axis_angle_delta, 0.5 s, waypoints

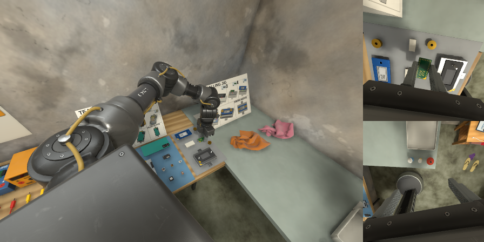R 460 -386 447, 0 0 -100, 0 -100 0, 110. L 566 343 66, 0 0 -100, -34 -94 0, 27. Base. Head 46 44. Camera 107 59 712, 50 52 -70, 72 -70 0

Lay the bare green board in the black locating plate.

right position: 0.0 0.0 0.0
left position: -5.7 -6.9 -1.5; rotation: -0.05 0.01 1.00 4.1; gripper: 2.0
base: 0.0 0.0 0.0
